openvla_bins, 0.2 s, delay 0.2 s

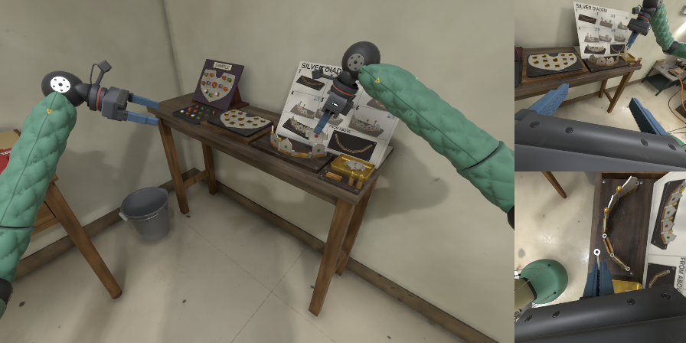R 187 -129 718, -33 69 64, 38 -53 76, 2. L -300 -172 686, 87 16 46, 29 58 -76, 110. Camera 448, 0 -82 -58

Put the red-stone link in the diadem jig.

121 136 144 128 125 126 0 128 128 128 128 128 128 255
